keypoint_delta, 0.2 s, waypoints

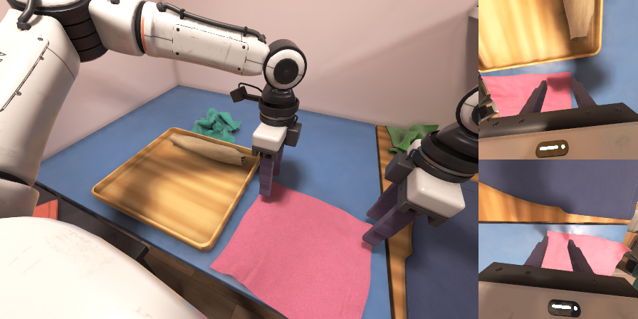R 262 354 201, -6 100 3, -54 -1 -84, 51. L 73 354 319, 2 100 -2, 42 1 91, 60. Base. Head 32 42. Camera 397, 0 67 74, 100 0 0

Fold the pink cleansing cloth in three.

R506510510498500496505502508 L506511512499499496503500506 B500500500 E501500
